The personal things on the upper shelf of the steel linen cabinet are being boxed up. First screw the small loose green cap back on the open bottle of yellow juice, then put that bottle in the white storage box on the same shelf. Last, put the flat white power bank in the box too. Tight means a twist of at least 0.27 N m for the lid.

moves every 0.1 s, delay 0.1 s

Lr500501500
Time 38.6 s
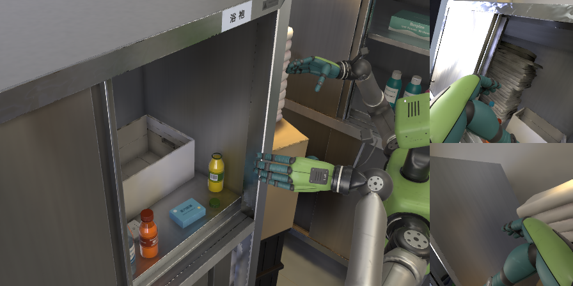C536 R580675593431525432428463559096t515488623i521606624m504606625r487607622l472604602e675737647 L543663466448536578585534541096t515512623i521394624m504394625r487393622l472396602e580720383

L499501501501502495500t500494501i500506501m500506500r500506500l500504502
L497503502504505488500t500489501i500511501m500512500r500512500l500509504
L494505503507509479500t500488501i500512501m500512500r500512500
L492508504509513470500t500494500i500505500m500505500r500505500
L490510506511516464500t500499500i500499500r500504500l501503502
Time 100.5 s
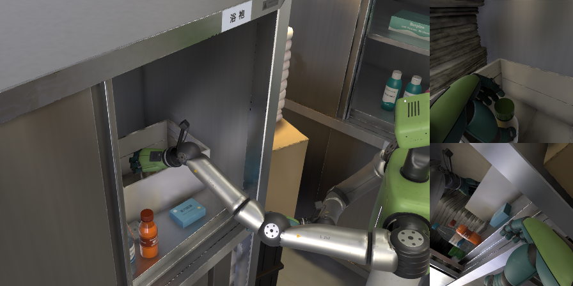C536 R545772512420504441441500581077t515501624i521593625m504593625r487593622l472595607e633803590 L454738558480579557598520507056t515490624i521419625m504419625r487419621l473416609e549736480

L500496500t500500501i500498500m500498500r500497500l500498500
L500487500t500501500
L501477498499501500500
L503471495495503501500
L506473488490505501500t500504500i500496500m500496500r500496500l500496500
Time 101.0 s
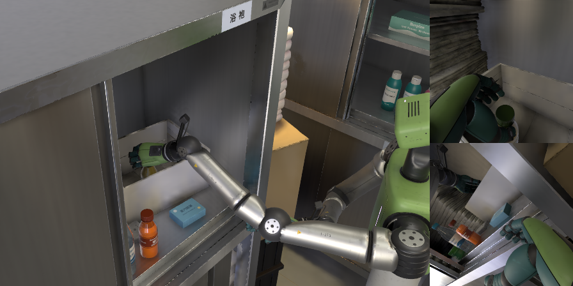C536 R545772512420504441441500581077t515501624i521593625m504593625r487593622l472595607e633803590 L454729557480581555598521504058t515490624i521417625m504417625r487416621l472414609e549730481

L511482479487507502500t500509500i500491500m500490500r500491500l500492499
L513491471485508503500
L513498466484508502500m500495500
L515501464484509502500
L514506464484509502500
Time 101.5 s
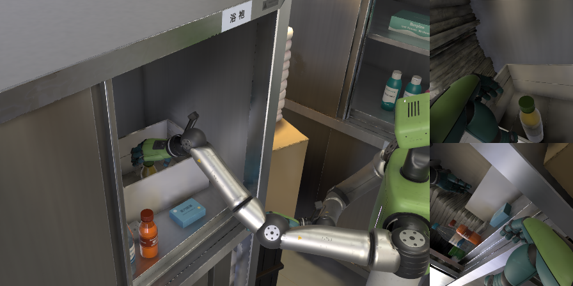C536 R545772512420504441441500580077t515501624i521593625m504593625r487593622l472595607e633803590 L461725540482592534595525484075t515498624i521408625m504408625r487407621l473407608e546731469

L511509466484508502500
L510512468484509502500
L508515471484509502500e499505475
L506519474484509501500
L503521479484508501500
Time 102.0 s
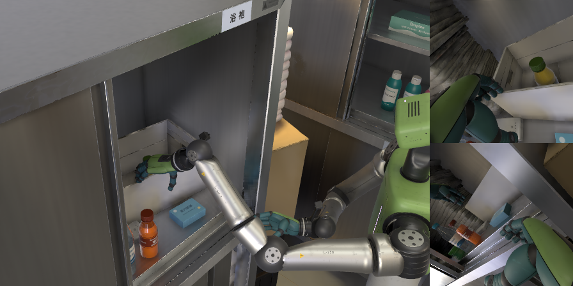C536 R545772512420504441441500580077t515501624i521593625m504593625r487593622l472595607e633803590 L465732522480598508590521461076t515499624i521408625m504408625r487407621l473407608e545735455

L501524483484508502500
L498526487485509502500
L495529491484509502500
L493531495484508502500
L492532500484508501500
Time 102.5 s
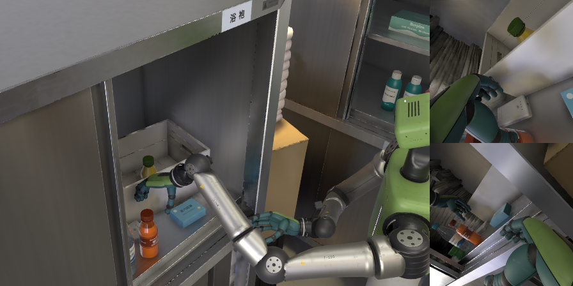C536 R545772512420504441441500581077t515501624i521593625m504593625r487593622l472595607e633803590 L463747514474595482581511442076t515499624i521408625m504408625r487407621l473407608e546739451

L491531502485508501500
L490525502488507501500
L489520502492505501500
L486512504496502501500
L485508505
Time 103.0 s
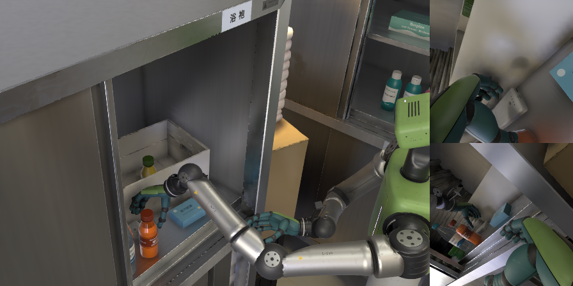C536 R545772512420504441441500581077t515501624i521593625m504593625r487593622l472595607e633803590 L457759515470589466575500433075t515499624i521408625m503410625r487407621l473407608e546740457

L484507506
L484507506m501497499
L485505506
L489504505m501496499
L494502504m501496500
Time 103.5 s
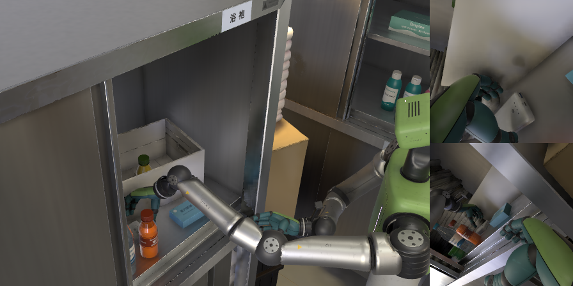C536 R545772512419504441441500581077t515501624i521593625m504593625r487593622l472595607e633803590 L449763517469589466575500433075t515499624i521408625m504409625r487407621l473407608e546737466

Lm501496500
Lm501496500
hold
hold
Lm501499500
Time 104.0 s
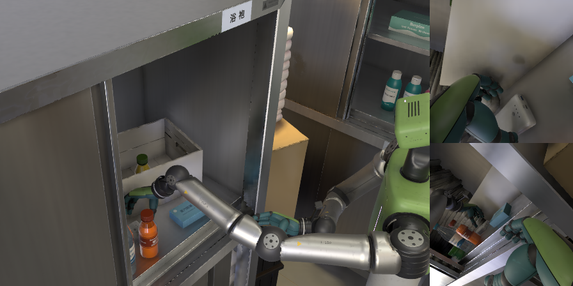C536 R545772512420504441441500581077t515501624i521593625m504593625r487593622l472595607e633803590 L449763518470589466575500433077t515499624i521408625m504405625r487407621l473407608e546736467

Lm501500500
Lm500501500
Lm499502500
L499503498t500501500i500498500m499501500r500498500l500497499
L498509496500501500500
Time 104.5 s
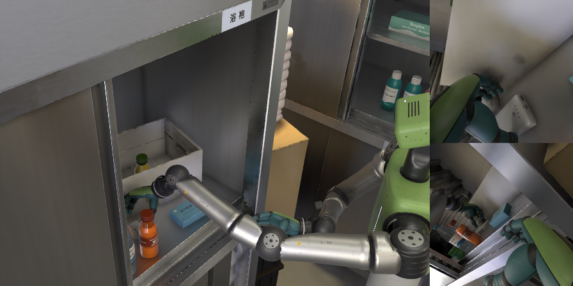C536 R545772512420504441441500581077t515501624i521593625m504593625r487593622l472595607e633803590 L449763518470589466574500433077t514499624i521408625m504406625r487407621l473407608e546736467

L497514494
L497516494
L498515496
L498514497
L499513498
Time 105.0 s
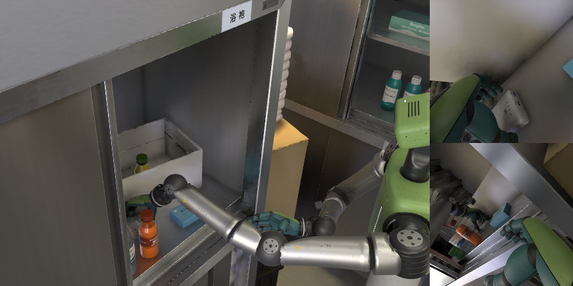C536 R545772512420504441441500581077t515501624i521593625m504593625r487593622l472595607e633803590 L447771515469589467574500433078t514500624i521406625m504406625r487406621l473405607e547740466

L500512499
L500508500
hold
L500502499
Lt501496500i500503500m500502500r500503500l500502501
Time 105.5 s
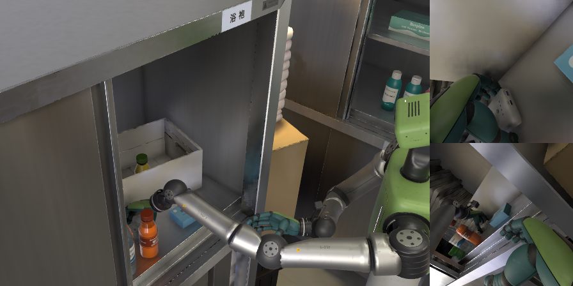C536 R545772512420504441441500581077t515501624i521593625m504593625r487593622l472595607e633803590 L447774515469589467574501433078t514500624i521406625m504406625r487406621l473405607e547742466

Lt501494500i500506500m500505500r500505500l500504502
Lt500494500m500505500r500505500l500504502
Lt500494500i501507500m500505500r500505500l500504501
L500502500t500494500i501507500m500505500r500505500l500504501
Lt500499500i501507500m499500500r500505500l500504500
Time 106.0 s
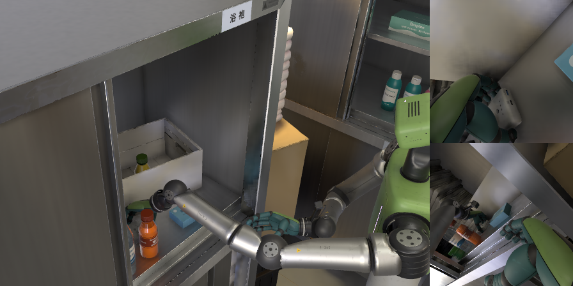C536 R545772512420504441441500581077t515501624i521593625m504593625r487593622l472595607e633803590 L447774515469589467574501433066t515493624i521412625m504412625r487412621l473413610e547742466

Li500507501r501500500l499501499
Li500502501m500501500r501500500l499499499
Lt500486500i500507501m501504500r500501500l499500498
Lt501472497i500514499m501507499r500503500l499499498
Lt502463493i500520498m500510499r500505500
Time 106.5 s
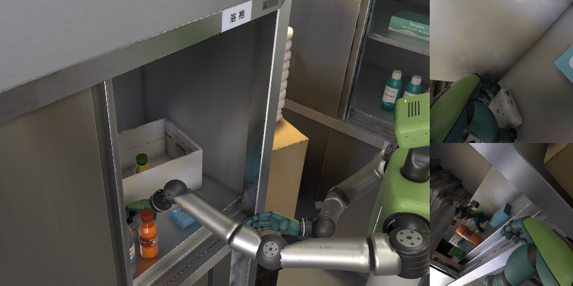C536 R545772512420504441441500581077t515501624i521593625m504593625r487593622l472595607e633803590 L447774515469589467574501433063t515491624i520413625m504412625r487413621l473418610e547742466

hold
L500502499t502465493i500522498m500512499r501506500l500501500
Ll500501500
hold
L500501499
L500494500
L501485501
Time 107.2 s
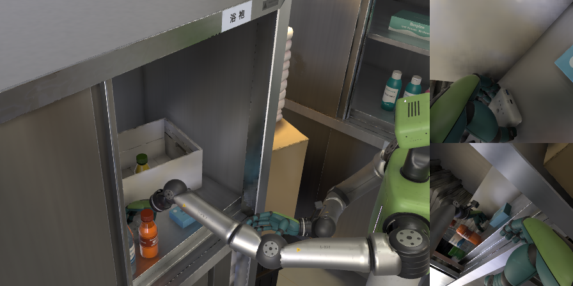C536 R545772512420504441441500581077t515501624i521593625m504593625r487593622l472595607e633803590 L447773515469589467574500433062t516490624i520414625m504413626r488413622l472418609e547741466

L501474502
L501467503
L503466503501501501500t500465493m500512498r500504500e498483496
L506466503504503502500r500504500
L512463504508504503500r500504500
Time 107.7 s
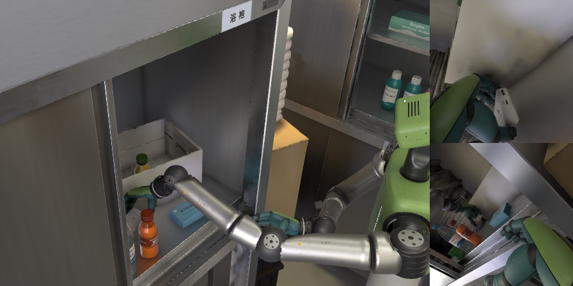C536 R545772512420504441441500581077t515501624i521593625m504593625r487593622l472595607e633803590 L449757517468590470573503431062t515490624i521414625m504413626r488420621l472418609e546734464

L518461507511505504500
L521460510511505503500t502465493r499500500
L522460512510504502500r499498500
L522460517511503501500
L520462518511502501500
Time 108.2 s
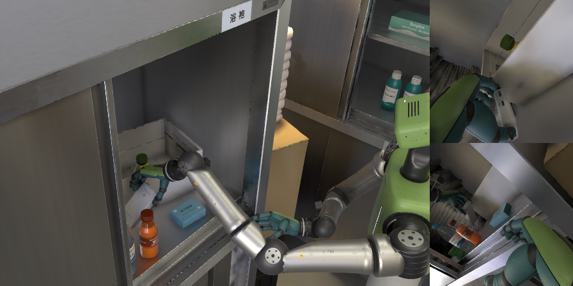C536 R545772512420504441441500580077t515501624i521593625m504593625r487593622l472595607e633803590 L460736523462592492566521428062t515490624i521414625m504413626r487421621l472418609e545735455

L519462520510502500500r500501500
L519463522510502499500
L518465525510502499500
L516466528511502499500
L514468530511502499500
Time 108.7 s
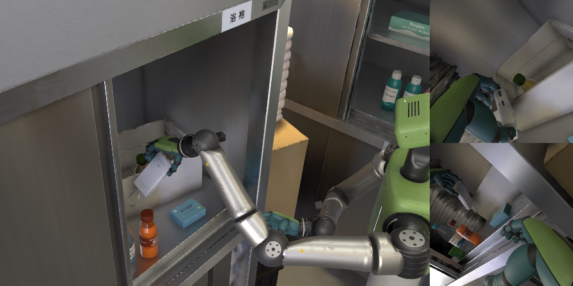C536 R545772512420504441441500581077t515501624i521593625m504593625r487593622l472595607e633803590 L470716536464593511564534431062t515490624i521414625m504413626r487422622l472418609e545729460

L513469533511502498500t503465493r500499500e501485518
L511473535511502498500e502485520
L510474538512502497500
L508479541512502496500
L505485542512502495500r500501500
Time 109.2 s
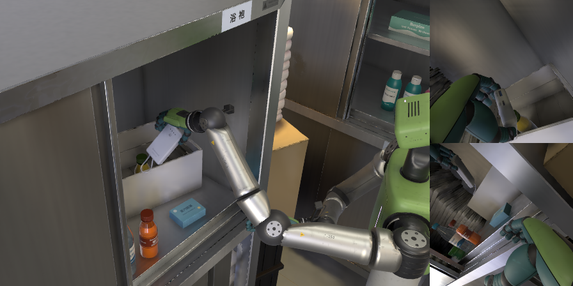C536 R545772512419504441441500581077t515501624i521593625m504593625r487593622l472595607e633803590 L477702557471590532565543437062t515490624i520414625m504413626r487421621l472418609e547721473

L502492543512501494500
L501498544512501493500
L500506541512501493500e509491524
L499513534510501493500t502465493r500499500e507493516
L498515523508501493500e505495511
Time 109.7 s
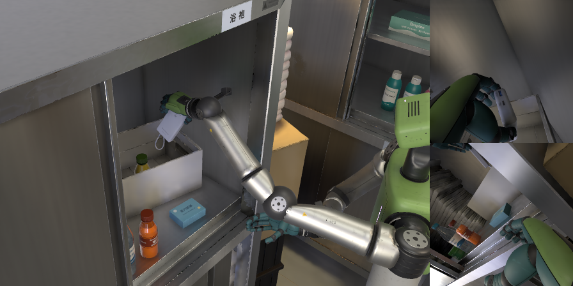C536 R545772512419504441441500581077t515501624i521593625m504593625r487593622l472595607e633803590 L479703580485585551570546445062t515490624i520414625m504413626r487421622l472418609e553716488

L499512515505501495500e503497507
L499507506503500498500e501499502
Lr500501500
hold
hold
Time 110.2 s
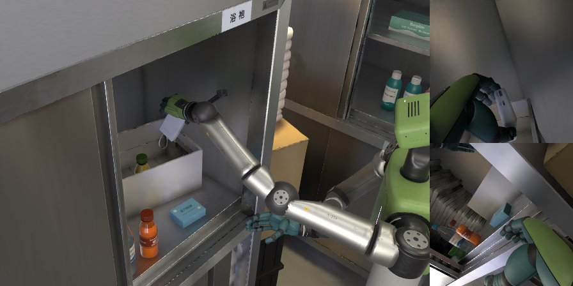C536 R545772512420504441441500581077t515501624i521593625m504593625r487593622l472595607e633803590 L479706584489583555572545446062t515490624i520414625m504413626r487421622l472418609e554715489

hold
L500508500497502501500t501465493r500499500
L500517501495504503500e499501499
L499527502492506505500e499503497
L499534501490508506500e499504499
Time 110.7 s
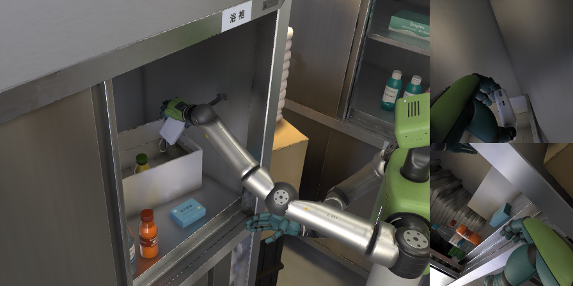C536 R545772512420504441441500581077t515501624i521593625m504593625r487593622l472595607e633803590 L478714585488586549566544439062t515490624i520414625m504413626r487421621l472418609e553716489

L500539503489509506500t502465493r500501500e500505501
L499542503489509506500e501505503
L499540504492507505500e501506505
L498537504494505504500e501508505
L499530503496503503500t503465493r500499500e501507504
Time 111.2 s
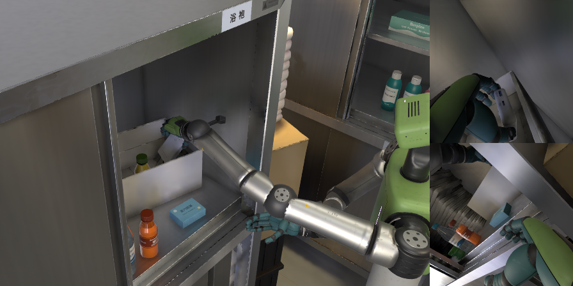C536 R545772512420504441441500581077t515501624i521593625m504593625r487593622l472595607e633803590 L478736586485592536552538424062t515490624i520414625m504413626r487422622l472418609e554719491

L499522502498502501500e500506501
L500515501e499504500
L500512501499500500500e499504498
L500510500r500501500e498503497
L500510500e498504496
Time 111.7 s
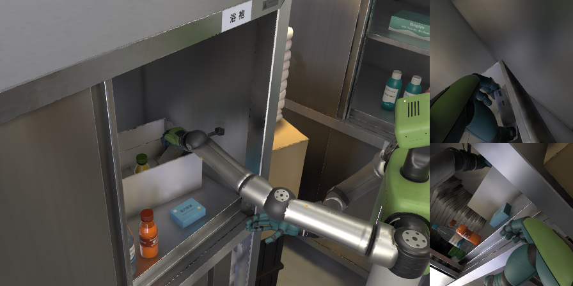C536 R545772512420504441441500581077t515501624i521593625m504593625r487593622l472595607e633803590 L478745587485593534551537422062t515490624i520414625m504413626r487421621l472418609e553722491

L500510500e498504497
L500509500
L500507499r500499500
hold
hold
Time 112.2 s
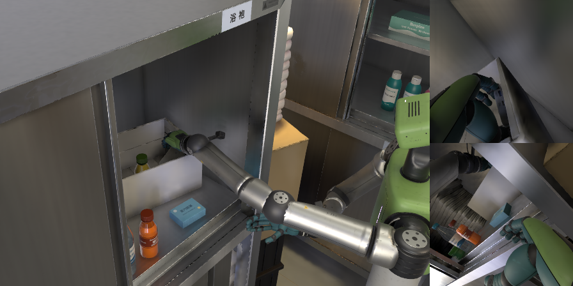C536 R545772512420504441441500581077t515501624i521593625m504593625r487593622l472595607e633803590 L478748587484592535550538422062t515490624i521413625m504413626r487421621l472418609e553723489

hold
L500500500500500500500r500501500
hold
hold
hold
Lr500499500
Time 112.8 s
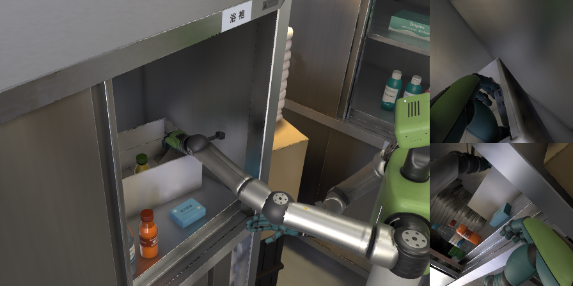C536 R545772512420504441441500581077t515501624i521593625m504593625r487593622l472595607e633803590 L478747587484592535550538422062t515490624i521413625m504413626r487421622l472418609e552723489

L500500500500500500500
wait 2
Lr500501500
Lt502472495i500517498m500509498
Lt501489500i500507500m500504500
Lt500501500i500499500m500499500r500499500
Lt500501500i500499500m500499500r500498500l500498500
Lt500501500i500498500m500498500r500497500l500497500
Lt500501500i500498500m500498500r500496500l500497500
Lt500505499i500495500m500495500r500493500l500495500
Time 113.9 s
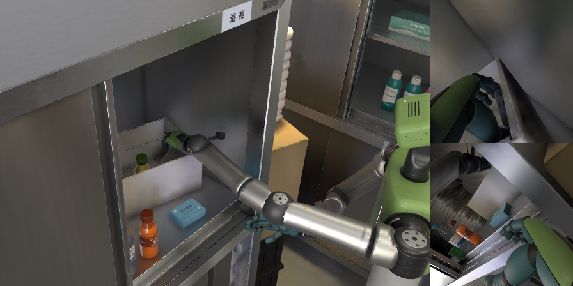C536 R545772512420504441441500581077t515501624i521593625m504593625r487593622l472595607e633803590 L478748587484592535550538422067t515493625i521411625m504410626r487419622l472415609e552723489

Lt500508500i500494500m500494500r500488500l500490498
Lt500506500i500497500m500497500l500492498
Li500501500m500501499
L500499500
L499495499499500500500t500499500i500501500m500501500
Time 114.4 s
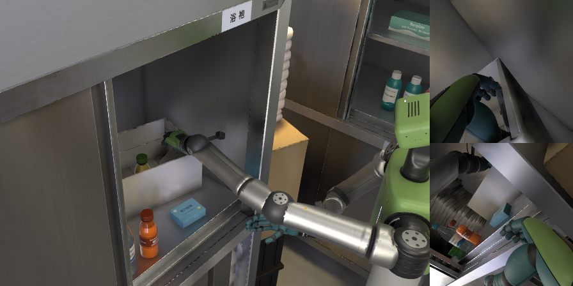C536 R545772512420504441441500581077t515501624i521593625m504593625r487593622l472595607e633803590 L478747587484592535550538422078t515500624i521407625m504407625r487407622l472406607e552723489

L498489497
L498483496499499499500
L498478496
L499471494500500500500
L500466491
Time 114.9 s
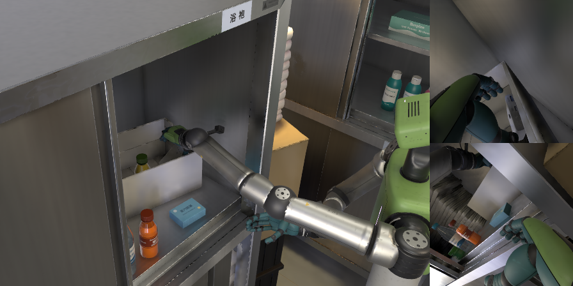C536 R545772512420504441441500581077t515501624i521593625m504593625r487593622l472595607e633803590 L477739586485593534551537422077t515499624i521407625m504407625r487407622l472405607e554717491

L500459487
L501454484500499500500
L504457474500497499500
L507466464501495498500e487483448
L510477457501494498500
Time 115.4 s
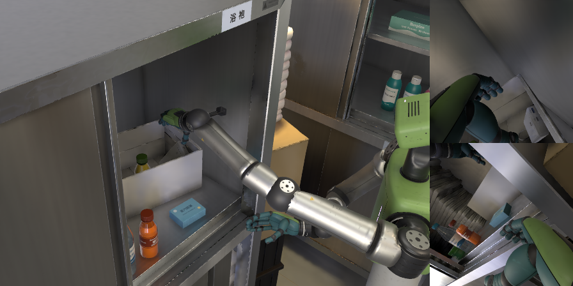C536 R545772512420504441441500580077t515501624i521593625m504593625r487593622l472595607e633803590 L478717575484593534553537424077t515499624i521407625m504407625r487407622l472405607e551707477

L516483456501495497500
L521487456501494497500
L525491456500493498500
L531493459500492499500e508489443
L535494462500491500500
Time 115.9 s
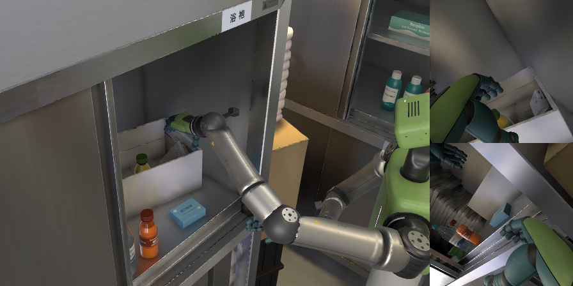C536 R545772512420504441441500580077t515501624i521593625m504593625r487593622l472595607e633803590 L488709550483593533564536432077t515499624i521407625m504407625r487407622l472405607e549702444

L539494466499489502500
L543495470498488503500
L545495477497487505500
L542494483496487505500e514482484
L534495489497490504500e511483492
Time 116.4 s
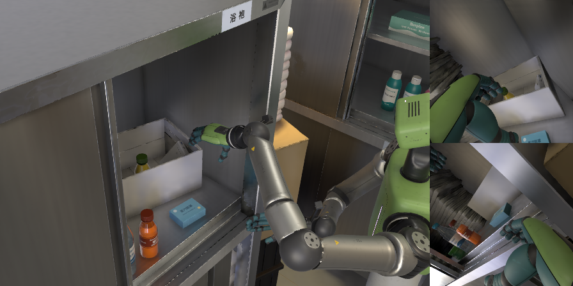C536 R545772512420504441441500580077t515501624i521593625m504593625r487593622l472595607e633803590 L509706533470592526575540447077t515499624i521407625m504407625r487407622l472405607e556695425

L523496494498493503500
L511498498498496502500
hold
hold
L500500500
